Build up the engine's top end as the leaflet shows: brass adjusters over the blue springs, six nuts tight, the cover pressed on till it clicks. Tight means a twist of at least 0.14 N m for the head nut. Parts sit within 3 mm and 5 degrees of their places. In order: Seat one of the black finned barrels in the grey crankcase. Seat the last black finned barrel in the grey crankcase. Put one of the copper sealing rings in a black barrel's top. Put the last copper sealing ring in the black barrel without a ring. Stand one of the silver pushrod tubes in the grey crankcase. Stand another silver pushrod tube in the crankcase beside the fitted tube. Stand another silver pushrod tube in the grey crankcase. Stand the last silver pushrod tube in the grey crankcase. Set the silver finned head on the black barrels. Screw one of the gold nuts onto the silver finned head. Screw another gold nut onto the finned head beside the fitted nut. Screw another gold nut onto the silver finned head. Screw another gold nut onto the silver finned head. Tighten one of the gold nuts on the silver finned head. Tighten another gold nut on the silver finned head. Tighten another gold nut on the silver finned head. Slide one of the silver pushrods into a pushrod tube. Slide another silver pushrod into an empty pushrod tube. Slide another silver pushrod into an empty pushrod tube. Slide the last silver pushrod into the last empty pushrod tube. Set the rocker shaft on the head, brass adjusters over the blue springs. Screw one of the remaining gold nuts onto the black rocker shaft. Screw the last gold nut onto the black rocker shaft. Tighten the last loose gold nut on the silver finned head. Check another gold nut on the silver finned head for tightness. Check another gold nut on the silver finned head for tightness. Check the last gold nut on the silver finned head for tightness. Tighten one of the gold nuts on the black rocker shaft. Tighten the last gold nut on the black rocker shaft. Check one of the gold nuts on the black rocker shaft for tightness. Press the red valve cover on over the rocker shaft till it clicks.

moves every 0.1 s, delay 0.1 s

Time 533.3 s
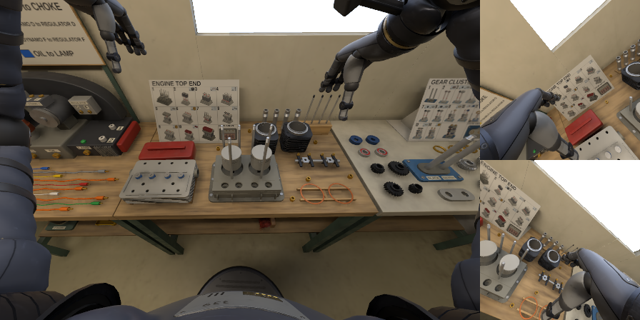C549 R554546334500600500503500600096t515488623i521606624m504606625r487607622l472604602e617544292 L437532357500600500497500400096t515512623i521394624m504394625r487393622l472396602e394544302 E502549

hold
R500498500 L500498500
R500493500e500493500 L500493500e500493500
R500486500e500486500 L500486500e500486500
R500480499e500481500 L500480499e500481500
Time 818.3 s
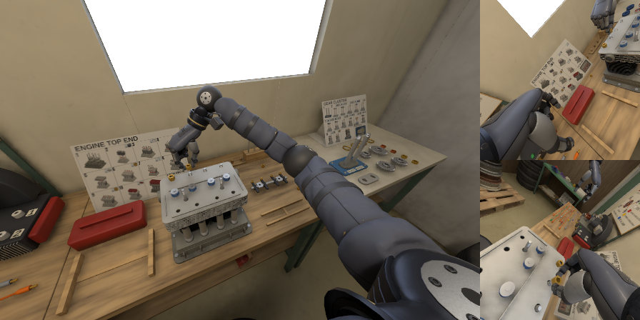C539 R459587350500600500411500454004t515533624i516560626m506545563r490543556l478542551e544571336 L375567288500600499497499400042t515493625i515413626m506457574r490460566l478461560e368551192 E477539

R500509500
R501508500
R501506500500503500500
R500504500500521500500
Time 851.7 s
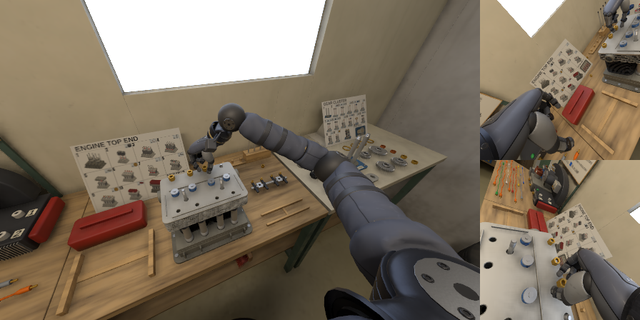C539 R471592352500600500403500526009t515529625i515564625m506543574r490541566l479540559e567574334 L375568288500600499497499400042t515493625i515413626m506457574r490460566l478461560e368551192 E477539

R497501523500497500500 L500500501
R487501514500497500500t500499500
R488500504
R495499500
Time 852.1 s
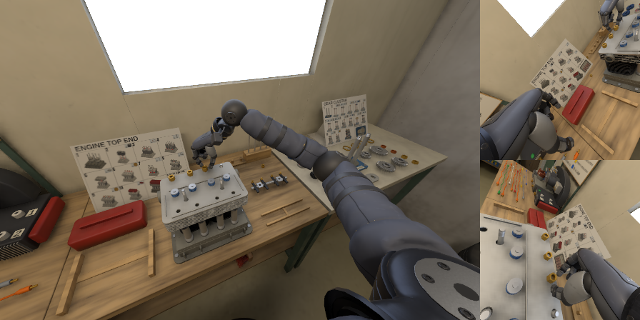C539 R470592359500600500402500521009t515530624i515564626m506543574r490541566l479540559e564574334 L375568288500600499497499400042t515493625i515413626m506457574r490460566l478461560e368551192 E477539

hold
R500500500500500500500
R500500498 L501500501
R498500487500498500500
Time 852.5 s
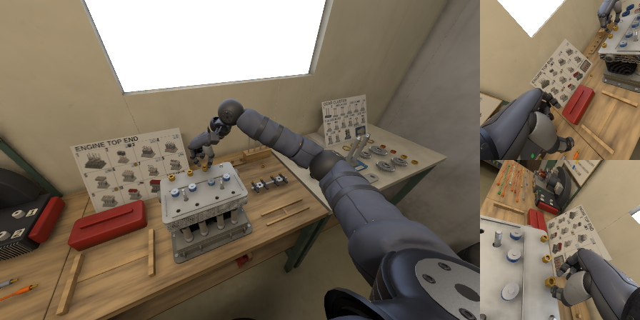C539 R469592359500600500402500520009t515529624i515564625m506543574r490541566l479540559e563574335 L375568288500600499497499400042t515493625i515413626m506457574r490460566l478461560e368551192 E477539

R497500476500497500500
R506500478500496500500
R514500489500496500500t505505500
R514500510500496500500 L499500499
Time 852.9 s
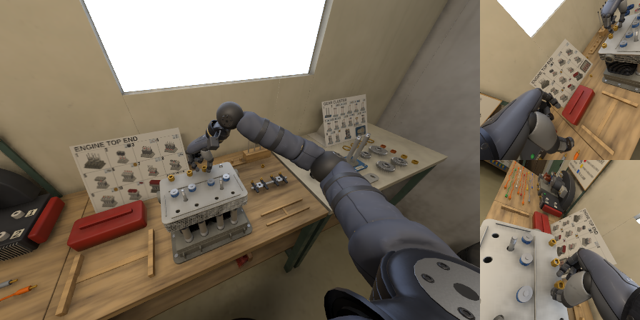C539 R469592352500600501401500516011t514527624i515564625m506543574r490541566l479540559e565575334 L375568288500600499497499400042t515493625i515413626m506457574r490460566l478461560e368551192 E477539

R507500524499496500500t500501500
R495500523500496500500i500499500 L500500502
R485501509500496500500i500495499 L501500502
R486500489500496500500e490498502
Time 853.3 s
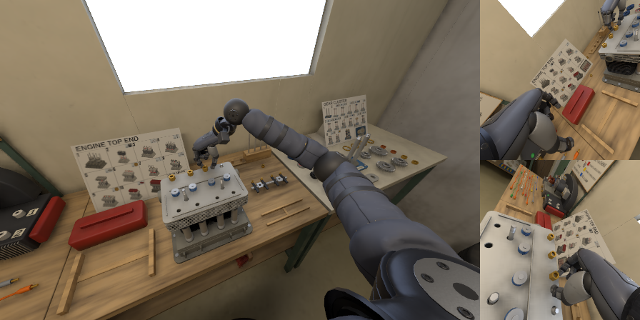C539 R472592359500600500401500510009t515530624i515565626m506543574r490541566l479540559e565574335 L375568288500600499497499400042t515493625i515413626m506457574r490460566l478461560e368551192 E477539

R495499476500497500500i500499500e501499500
R508499479500497500500e512501498
R517499491500496500500t506505500
R513500511500496500500t502503500
